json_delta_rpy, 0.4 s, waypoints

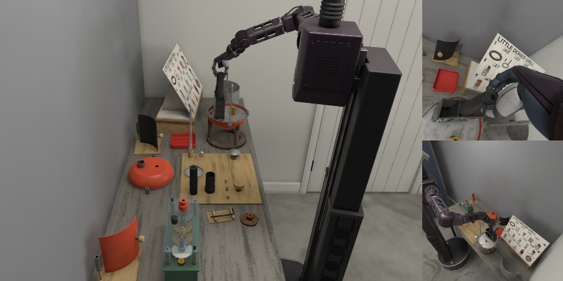R 441 -469 354, 0 0 -100, 96 -27 0, 26, tips 12 18 104, 21 56 106, 5 57 105, -9 36 47, -18 35 43. Base. Camera 170 1115 983, 16 -84 -52, -98 -20 3

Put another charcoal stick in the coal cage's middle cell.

{"arm": {"position": {"x": 0.3, "y": -0.7, "z": -53.2}, "rotation": {"roll": -0.8, "pitch": 0.3, "yaw": -0.9}, "grip": 0.13, "thumb": {"thumb_x": 2.0, "thumb_y": 15.0, "thumb_z": -3.0}, "index": {"index_x": -0.9, "index_y": -6.8, "index_z": -1.8}, "middle": {"middle_x": 0.4, "middle_y": -6.3, "middle_z": -2.0}, "ring": {"ring_x": -0.2, "ring_y": 0.3, "ring_z": -0.1}, "little": {"little_x": 0.5, "little_y": -0.8, "little_z": 0.7}}, "base": {"forward": -0.1, "left": 0.1, "turn_left": 0.0}}
